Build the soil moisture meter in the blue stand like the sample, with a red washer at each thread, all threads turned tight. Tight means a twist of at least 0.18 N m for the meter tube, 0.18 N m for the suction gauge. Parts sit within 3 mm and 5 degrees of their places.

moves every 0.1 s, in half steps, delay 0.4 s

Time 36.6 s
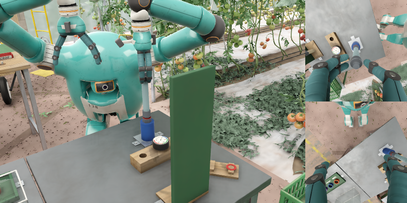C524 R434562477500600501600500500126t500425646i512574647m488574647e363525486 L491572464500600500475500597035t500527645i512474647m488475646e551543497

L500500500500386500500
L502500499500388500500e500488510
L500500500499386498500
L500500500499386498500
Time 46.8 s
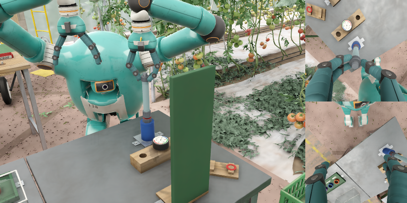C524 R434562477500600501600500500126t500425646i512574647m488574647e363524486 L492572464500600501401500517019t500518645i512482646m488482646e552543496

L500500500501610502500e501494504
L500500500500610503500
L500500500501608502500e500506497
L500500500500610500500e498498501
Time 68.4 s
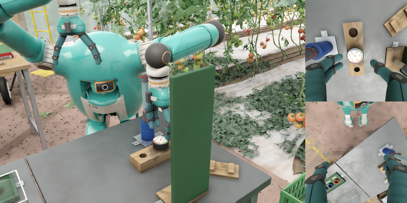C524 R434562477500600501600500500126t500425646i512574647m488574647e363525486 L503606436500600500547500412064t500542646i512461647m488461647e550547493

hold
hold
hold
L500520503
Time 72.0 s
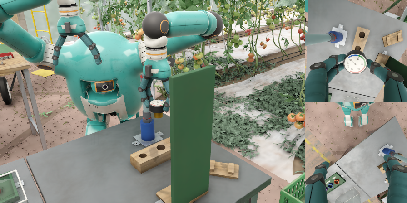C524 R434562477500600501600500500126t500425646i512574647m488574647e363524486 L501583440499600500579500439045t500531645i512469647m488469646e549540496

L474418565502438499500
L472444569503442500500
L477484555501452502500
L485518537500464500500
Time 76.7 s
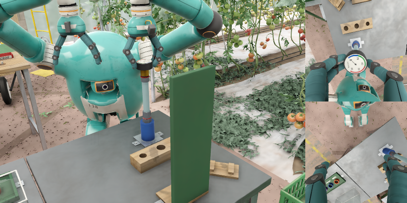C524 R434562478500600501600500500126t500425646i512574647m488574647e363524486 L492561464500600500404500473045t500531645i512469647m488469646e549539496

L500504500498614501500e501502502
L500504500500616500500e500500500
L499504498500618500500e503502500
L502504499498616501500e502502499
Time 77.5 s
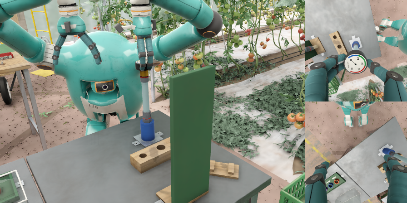C524 R434562478500600501600500500126t500425646i512574647m488574647e363524486 L492561464500600500479500598045t500531645i512469647m488469646e549539496

hold
hold
hold
L499504498t500491498i500508499m500507499
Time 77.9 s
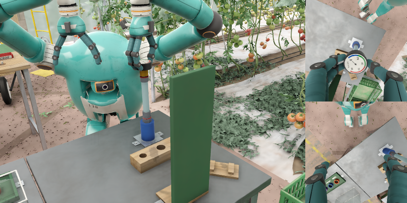C524 R434562477500600501600500500126t500425646i512574647m488574647e363524486 L492561464500600500568500573045t500531645i512469647m488469646e549539496

L496504498501496502500t500499500i500501500m500501500
L497504500501492502500t500502500i500499500m500499500
L497504500500482500500t500502500i500497500m500497500
L500504500500446500500t500503500i500496500m500496500
L500500500502408499500t500506500i500493500m500493500e501486512
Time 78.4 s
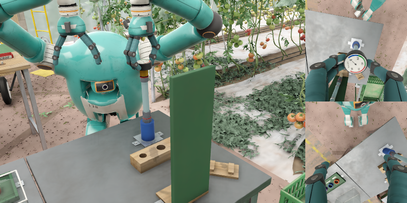C524 R434562478500600501600500500126t500425646i512574647m488574647e363524486 L492561464500600500575500566046t500532645i512469647m488469646e549539496

L500498500502390499500t500506500i500495500m500495500
L500498500499388498500t500504500i500497500
L500502500499386498500e501486514
L500500500500386500500
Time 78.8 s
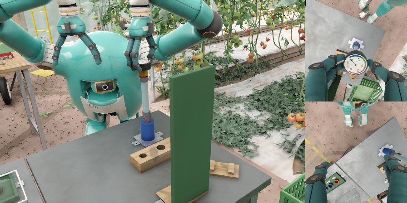C524 R434562477500600501600500500126t500425646i512574647m488574647e363525486 L491562464499600500561500579051t500534646i512466647m488466646e549539496

L500498500500386500500e501486514
L500500500500386500500
L500500500502386499500
L500500500502388499500
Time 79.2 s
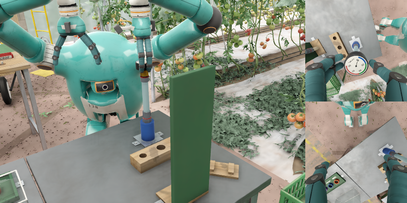C524 R434563477500600501600500500126t500425646i512574647m488574647e363525486 L491562464500600500472500596061t500540646i512462647m488462646e549536499

L500500500500386500500
L500500500500386500500
L500500500500388500500
L500500500502388499500e500500500
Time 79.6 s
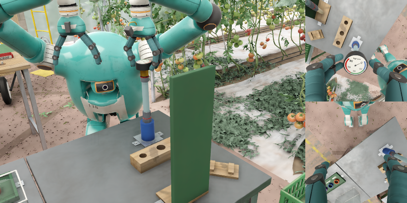C524 R434562477500600501600500500126t500425646i512574647m488574647e363525486 L491562464500600500409500542061t500540646i512462647m488462646e548533501

L500500500502388499500
L500500500500386500500e500502497
L500500500500386500500
L500502500502386499500e500504497
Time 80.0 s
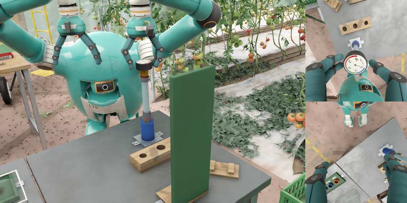C524 R434562477500600501600500500126t500425646i512574647m488574647e363525486 L491562464499600500409499459061t500540646i512462647m488462646e548532503

L500500500502388499500
L500500500502386499500e500502497
L500498500500386500500
L500500500500394500500
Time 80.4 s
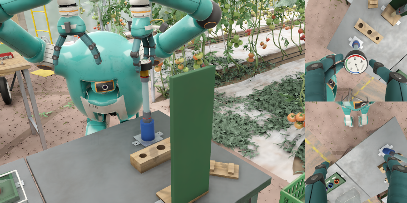C524 R434562477500600501600500500126t500425646i512574647m488574647e363525486 L491562464499600500471500404061t500540646i512462647m488462646e549532502

L500500500500434500500
hold
L500500500500496500500
hold
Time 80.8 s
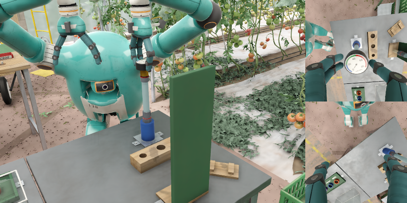C524 R434562477500600501600500500126t500425646i512574647m488574647e363524486 L491562464499600500552500415061t500540646i512462647m488462646e549532502

hold
L502498499500502500500t500496500i500504500m500504500
L503496500500504500500t500495500i500505500m500505500
Lt500495500i500505500m500505500
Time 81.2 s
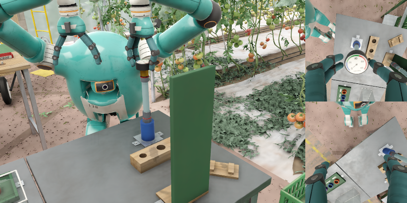C524 R434562477500600501600500500126t500425646i512574647m488574647e363524486 L491562464499600500568500427061t500540646i512462647m488462646e549532503

L502498499500504500500t500495500i500505500m500505500
L500500500500508500500t500495500i500505500m500505500
L500500500500512500500t500495500i500505500m500505500
L500500500500526500500t500499500i500501500m500501500
L500502500500544500500t500492498i500505499m500505499
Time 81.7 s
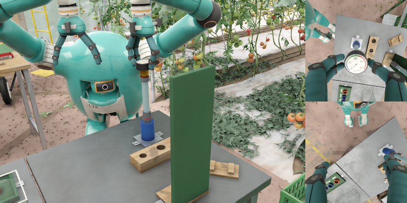C524 R434562477500600501600500500126t500425646i512574647m488574647e363524486 L492561464499600500567500426053t500536646i512466647m488466647e549532503

L500502500500576500500t500485496i500510498m500510498
L500502500500604500500t500481495i500514497m500513497e498508491
L500500500500616500500m500513497
L500500500498618501500t500482495i500515496m500515496
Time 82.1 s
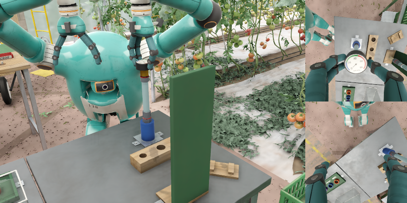C524 R434562477500600501600500500126t500425646i512574647m488574647e363524486 L492561464499600500561500421048t500533646i512468647m488469647e549532502

L500500500498620501500
L500500500498620501500m500515497e500512490
L499500498498620501500
L500500500500620500500
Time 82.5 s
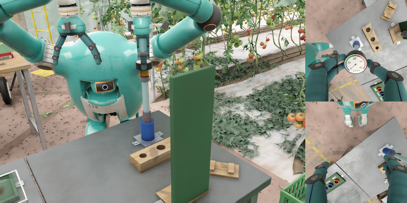C524 R434562477500600501600500500126t500425646i512574647m488574647e363525486 L492561464500600500492500400045t500531645i512469647m488469646e549534500

L500500500500620500500e498510491
L500500500498618501500e502504499
L500500500498618501500e501500502
L500500500500618503500e501500502
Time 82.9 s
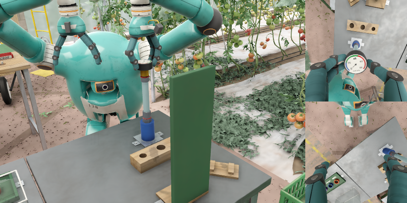C524 R434562477500600501600500500126t500425646i512574647m488574647e363525486 L492561464499600500417499444045t500531645i512469646m488469646e549538498

L498500501500618503500e501500502
L500500500498620501500e500500500
L500500500498620501500e500500500
L500500500501618502500e500500500
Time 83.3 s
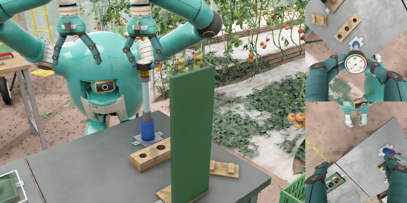C524 R434562477500600501600500500126t500425646i512574647m488574647e363525486 L492561464500600500404500530045t500531645i512469646m488469646e548539496

L500500500501620502500e500500500
L500500500498620501500e500500500
L500500500498620501500e502502499
L500500500500612500500e499500498
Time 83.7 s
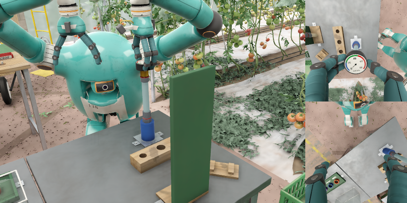C524 R434562477500600501600500500126t500425646i512574647m488574647e363525486 L492561464500600500462500593045t500531645i512469646m488469646e549539496

L500500500500570500500
hold
hold
hold
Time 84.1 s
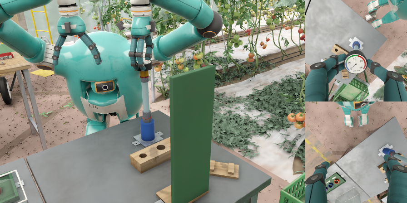C524 R434562477500600501600500500126t500425646i512574647m488574647e363525486 L492561464499600500549501587045t500531645i512469646m488469646e549539496

L500500503t500491498i500507499m500507499
L498500504500498500500t500500499i500501500m500501500
L498500501500494500500t500501500i500499500m500499500
L500500500500484500500t500502500i500497500m500497500
L500500500502446499500t500503500i500496500m500496500
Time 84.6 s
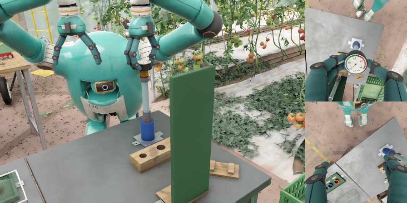C524 R434562477500600501600500500126t500425646i512574647m488574647e363525486 L492561464499600500573501568045t500531645i512469646m488469646e549539496

L500500500502406499500t500506500i500493500m500493500e501486512
L500500500500390500500i500495500m500495500
L500500500500386500500
L500500500502386499500e500486513
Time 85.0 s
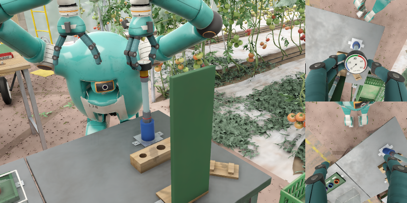C524 R434562477500600501600500500126t500425646i512574647m488574647e363525486 L492561465499600500569501573049t500534645i512468647m488468646e549539496

L500500500502386499500
L500500500500386500500
L500500500500386500500e501484514
L500500500500386500500
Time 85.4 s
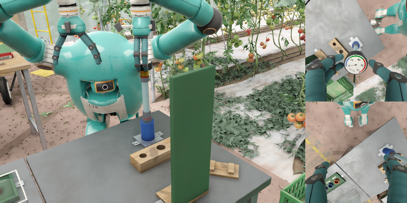C524 R434562477500600501600500500126t500425646i512574647m488574647e363525486 L492561465499600500510500600060t500539645i512462647m488462646e549537499

L500500500500384500500
L500500500502386499500
L500498500502386499500e499500498
L500500500502384499500
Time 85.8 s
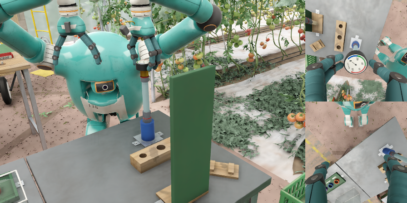C524 R434562477500600501600500500126t500425646i512574647m488574647e363525486 L491561465499600500424499565061t500540645i512462647m488462646e549533501

L500502500500386500500
L500500500500386500500e500504497
L500500500502386499500
L500500500502386499500e499502496
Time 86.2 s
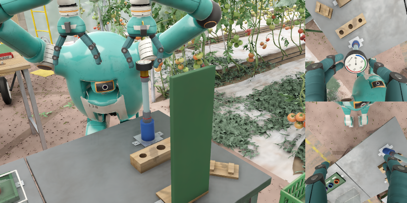C524 R434562477500600501600500500126t500425646i512574647m488574647e363525486 L491561465499600500401499484061t500540645i512462647m488462646e549532503

L500498500500384500500
L500500500502386499500
L500500500502384499500e499502498
L500500500502386499500
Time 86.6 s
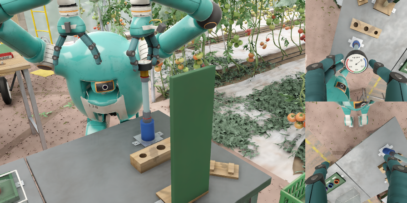C524 R434562477500600501600500500126t500425646i512574647m488574647e363525486 L492562465499600500448500415061t500540645i512462647m488462646e549532502

L500502500500394500500e500504497
L500500500500432500500
L500500500
hold
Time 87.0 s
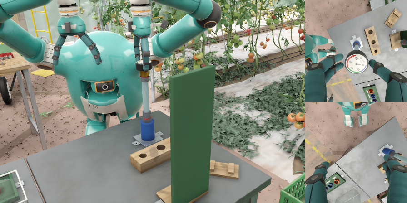C524 R434562477500600501600500500126t500425646i512574647m488574647e363525486 L491561465499600500520500402061t500540645i512462647m488462646e549532502

hold
L502500499t500496500i500504500m500504500
L500500497500502500500t500495500i500505500m500505500
L500500497500504500500t500495500i500505500m500505500
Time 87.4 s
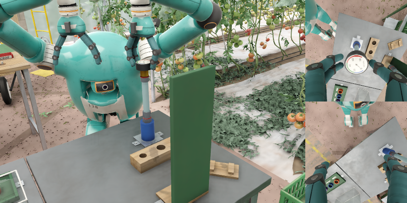C524 R434562477500600501600500500126t500425646i512574647m488574647e363525486 L492561465499600500574501432061t500540645i512462647m488462646e549533502

L500500500t500495500i500505500m500505500
L500500500500506500500t500495500i500505500m500505500
L500500500500514500500t500495500i500505500m500505500
L500502500500528500500t500499500i500501500m500501500
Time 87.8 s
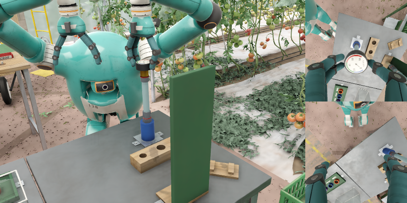C524 R434562477500600501600500500126t500425646i512574647m488574647e363525486 L492561464499600500573501431054t500536645i512465647m488465646e549533502

L500502500500544500500t500493499i500505499m500504499
L500500500500572500500t500486497i500510498m500509498
L500502500498596501500t500481495i500514497m500513497
L500502500498606501500
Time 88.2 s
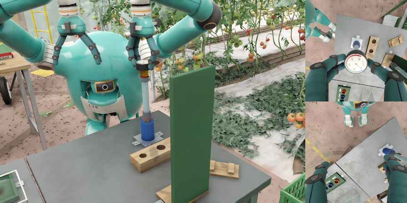C524 R434562477500600501600500500126t500425646i512574647m488574647e363525486 L492561464499600500567501426048t500533646i512468647m488469647e549533502

L500500500500610500500t500482495i500515497m500515497e500512490
L500500500500610500500
L500500500498612501500
L500500500498610501500e501512492
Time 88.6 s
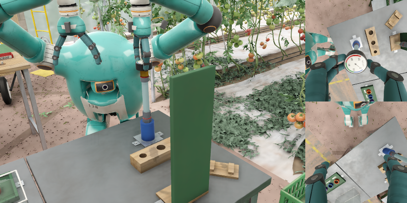C524 R434562477500600501600500500126t500425646i512574647m488574647e363525486 L491561464499600500525500403046t500532645i512469647m488469646e549535500

L500502500498610501500
L500502500498610501500e500504497
L500500500498610501500e501500502
L500500500498610501500e501500502
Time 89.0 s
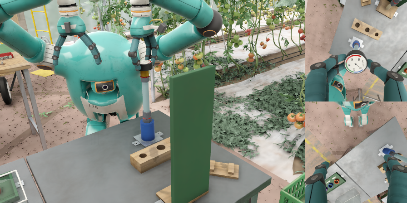C524 R434562477500600501600500500126t500425646i512574647m488574647e363525486 L492561464499600500437500422045t500531645i512469647m488470646e549538497

L500502500498610501500e501500502
L498500501500610503500e501498502
L500500500501610502500e501500502
L500502500501610502500e500500500
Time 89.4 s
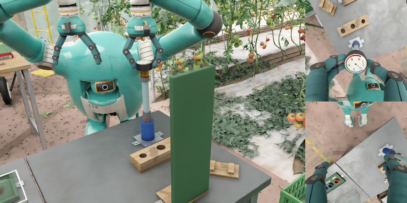C524 R434562477500600501600500500126t500425646i512574647m488574647e363525486 L492561464500600500400500494045t500531645i512469647m488470646e549539496

L500500500500610503500e500500500
L500500500500612503500e500500500
L500502500498610501500e501500502
L498500501500608500500e500500500
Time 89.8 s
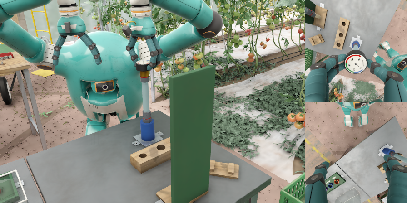C524 R434563477500600501600500500126t500425646i512574647m488574647e363525486 L492561464500600500428500569045t500531645i512469647m488470646e549539496

L500500500501612502500e499500498
L500502500501612502500e500504497
L500502500500602500500e500500500
L500500500500564500500
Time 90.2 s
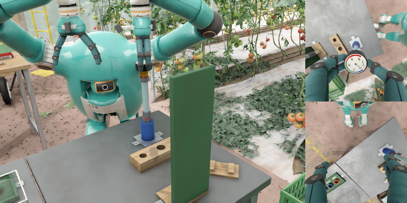C524 R434562477500600501600500500126t500425646i512574647m488574647e363525486 L492562464500600499501501600045t500531645i512469647m488470646e549539496

L500500500500524500500
hold
hold
Lt500486497i500511498m500511498
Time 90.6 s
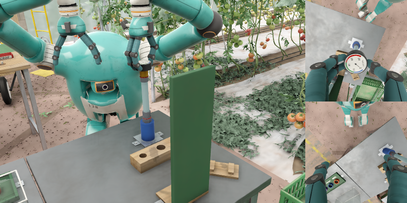C524 R434562477500600501600500500126t500425646i512574647m488574647e363525486 L492562464500600500570501571045t500531645i512469647m488470646e549539496

L500500500500498500500t500495499i500504499m500504499
L500500500500494500500t500501500i500499500m500499500
L500500500502482499500t500502500i500498500m500498500
L500500500502444499500t500503500i500497500m500497500
L500502500500406500500t500504500i500496500m500496500e501488512
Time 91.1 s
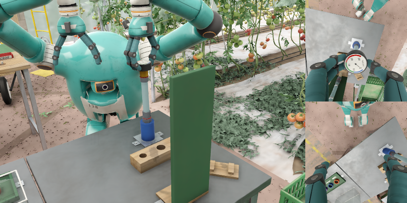C524 R434562477500600501600500500126t500425646i512574647m488574647e363525486 L492562464499600500573501568045t500532645i512469647m488470646e549539496

L500500500500388500500t500506500i500494500m500494500
L500500500500386500500t500504500
L500500500500384500500i500497500e500484513
L500500500502384499500
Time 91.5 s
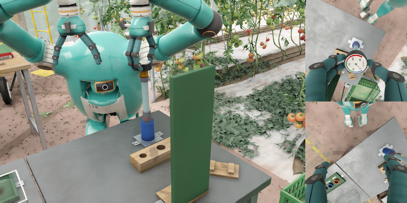C524 R434562477500600501600500500126t500425646i512574647m488574647e363525486 L492562464500600500558500581050t500534645i512467647m488468646e548539496

L500498500502384499500
L500500500500382500500e500484513
L500500500500384500500
L500500500500384500500
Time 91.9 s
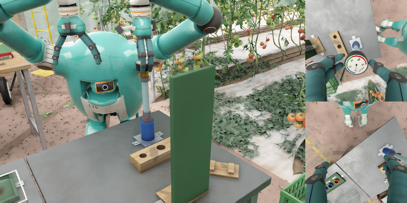C524 R434562477500600501600500500126t500425646i512574647m488574647e363525486 L492562464500600500467500594060t500539645i512462647m488462646e549536499

L500500500500384500500
L500500500502384499500
L500500500502384499500e499502498
L500500500500384500500
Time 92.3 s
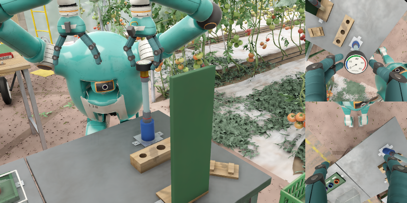C524 R434562478500600501600500500126t500425646i512574647m488574647e363524486 L492562464499600500406499535061t500539645i512462647m488462646e549533502

L500500500500384500500
L500500500502384499500e500502497
L500500500502384499500
L500500500502384499500e500502497
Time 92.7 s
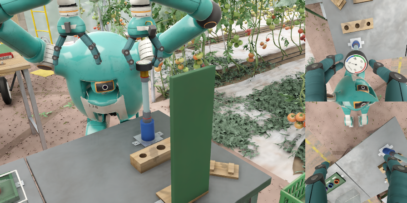C524 R434563477500600501600500500126t500425646i512574647m488574647e363525486 L492562464499600500413500450061t500539645i512462647m488462646e549532503

L500500500500384500500
L500500500502382499500e499500498
L500500500502384499500
L500500500502384499500e499502498
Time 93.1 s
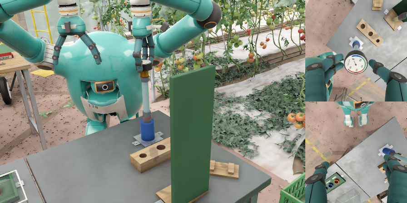C524 R434562477500600501600500500126t500425646i512574647m488574647e363525486 L492562464499600500481500402061t500539645i512462647m488462646e549532502

L500500500500384500500
L500500500500384500500
L500500500502384499500
L500500500502392499500
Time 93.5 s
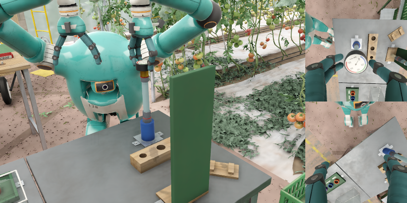C524 R434562477500600501600500500126t500425646i512574647m488574647e363525486 L492562464499600500563501423061t500539645i512462647m488462646e549532503

L500500500500432500500
hold
L500500500500496500500
hold
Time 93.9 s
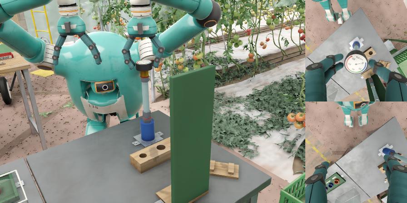C524 R434562477500600501600500500126t500425646i512574647m488574647e363525486 L492562464499600501600501498061t500539645i512462647m488462646e548531503

hold
L500500500500502500500t500496500i500504500m500504500
L503500500500504500500t500495500i500505500m500505500
Lt500495500i500505500
